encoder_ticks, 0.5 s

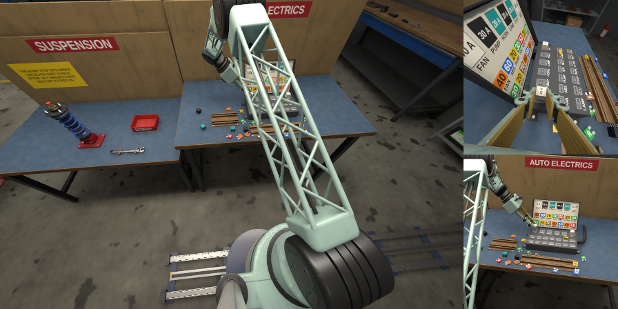R joints -13 62 67 -43 71 -55, 989 -1 954, -1 -67 -75, -100 1 1, 26. Torso joints 166. Base. Camera 52 203 1584, 57 -5 -82, -9 -100 0
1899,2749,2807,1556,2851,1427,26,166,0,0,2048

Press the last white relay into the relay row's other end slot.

1895,2751,2816,1538,2844,1443,17,166,0,0,2048
